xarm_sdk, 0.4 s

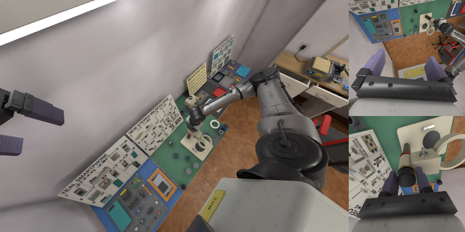R 309 -338 249, 0 0 -100, -100 1 0, 43. L 460 83 753, -16 -22 -96, -26 -93 26, 94. Base. Camera 203 -47 970, 31 -34 -89, -74 -68 0
right.set_servo_cartesian([308.8, -338.1, 249.2, -179.9, 0.1, -90.4])
right.set_gripper_position(388)
left.set_servo_cartesian([459.8, 83.2, 753.0, 164.7, 5.4, -17.3])
left.set_gripper_position(850)
base.move(0.0, 0.0, 0.0)

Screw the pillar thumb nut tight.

right.set_servo_cartesian([308.9, -337.7, 249.4, -179.9, 0.1, -33.9])
left.set_servo_cartesian([459.8, 83.3, 753.0, 164.7, 5.4, -17.3])
base.move(0.1, 0.0, 0.0)
